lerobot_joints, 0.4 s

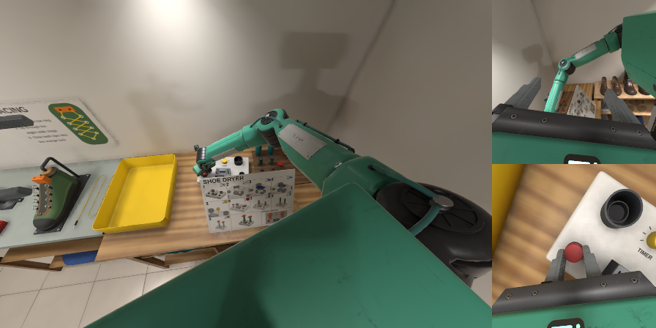R joints 73 12 -120 61 -108 39 51, 708 -67 84, 32 9 -94, 27 -96 -1, 29. L joints 33 43 1 122 131 -78 125, 432 205 663, -10 -99 -10, -92 13 -37, 110. Torso joints 851. Base. Head -27 52. Camera 125 -33 854, 54 -28 -79, -46 -89 0
{"right_j1.pos": 72.9, "right_j2.pos": 11.7, "right_j3.pos": -119.5, "right_j4.pos": 60.8, "right_j5.pos": -108.3, "right_j6.pos": 39.0, "right_j7.pos": 50.9, "right_grip.pos": 27, "left_j1.pos": 33.0, "left_j2.pos": 43.1, "left_j3.pos": 1.5, "left_j4.pos": 121.5, "left_j5.pos": 130.7, "left_j6.pos": -78.3, "left_j7.pos": 125.3, "left_grip.pos": 100, "t1.pos": 850.6, "forward.pos": 0.0, "left.pos": 0.0, "turn_left.pos": 0.0, "pan.pos": -27.1, "tilt.pos": 52.0}

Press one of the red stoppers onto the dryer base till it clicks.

{"right_j1.pos": 73.2, "right_j2.pos": 11.8, "right_j3.pos": -119.8, "right_j4.pos": 61.5, "right_j5.pos": -109.3, "right_j6.pos": 39.1, "right_j7.pos": 52.0, "right_grip.pos": 41, "left_j1.pos": 32.8, "left_j2.pos": 43.1, "left_j3.pos": 1.7, "left_j4.pos": 121.8, "left_j5.pos": 130.7, "left_j6.pos": -78.2, "left_j7.pos": 125.3, "left_grip.pos": 100, "t1.pos": 851.4, "forward.pos": 0.0, "left.pos": 0.0, "turn_left.pos": 0.0, "pan.pos": -27.1, "tilt.pos": 52.0}
